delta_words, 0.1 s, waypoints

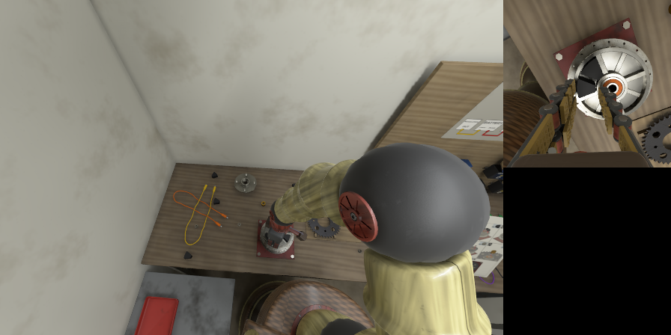R 98 841 229, 0 100 -1, 44 0 90, 32. Base. Camera 972, 0 82 57, 100 0 0

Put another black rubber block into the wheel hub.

R right 23 up 30 away 8 tipaway 0 open 11 B501501500
